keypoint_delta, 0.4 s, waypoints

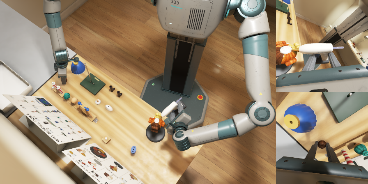R -515 1406 850, -21 98 -3, 13 0 -99, 37. L 152 1241 577, -1 49 87, 59 -70 40, 47. Base. Camera 1423, -3 88 47, 100 3 0

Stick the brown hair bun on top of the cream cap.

R513429486507500496506500508 L525478491498503499503497503 B500500500
